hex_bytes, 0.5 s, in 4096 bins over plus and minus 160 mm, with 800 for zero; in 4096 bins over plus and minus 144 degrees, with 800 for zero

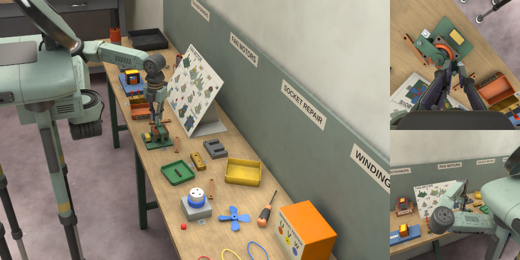R -133 944 1415, 0 100 0, -89 0 45, 14. Base. Camera 1037, 2 58 82, 100 -3 0

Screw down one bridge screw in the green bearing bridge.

7E17B68008018034B8FF9800800800
